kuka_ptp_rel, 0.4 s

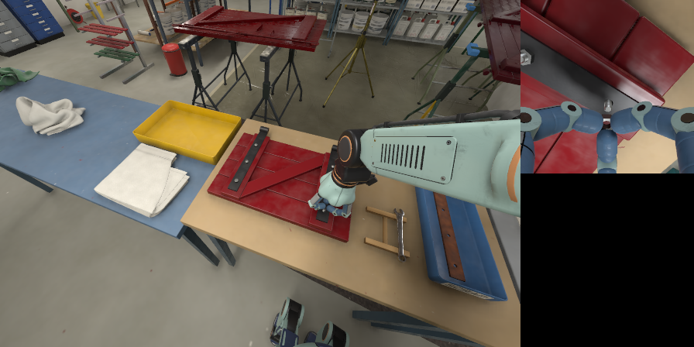R joints -27 8 116 -6 47 -159, 345 184 73, 0 1 -100, -98 -17 0, 7, tips 0 -13 132, 11 6 132, -9 5 132. Torso joints 224. Base. Camera 40 244 582, 52 27 -81, 46 -89 0

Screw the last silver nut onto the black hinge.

PTP_REL {A1 0.60, A2 0.44, A3 -0.51, A4 0.28, A5 0.76, A6 -7.71}
GRIP(0.0)
